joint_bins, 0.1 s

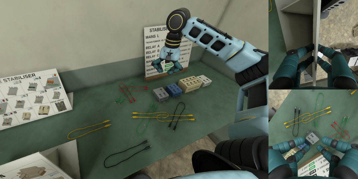R joints 104 65 -82 98 99 -109 -13, 459 -332 332, 0 0 -100, 68 74 0, 33, tips 19 -24 109, 19 24 109, -19 17 131, -19 -17 131. L joints 97 97 -83 126 105 -113 32, 292 387 269, -22 0 -98, -98 1 22, 0, tips 19 9 129, 19 -3 129, -19 -3 129, -19 9 130. Torso joints 776. Base. Head -22 45. Camera 128 -30 630, 66 -27 -70, -38 -93 0

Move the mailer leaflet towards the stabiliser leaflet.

128 128 128 128 128 128 128 74 128 128 128 128 128 128 128 128 128 128 128 128 124 122 128 122 127 127 127 0 128 128 128 128 128 128 128 128 128 128 128 128 128 128 128 128 128 128
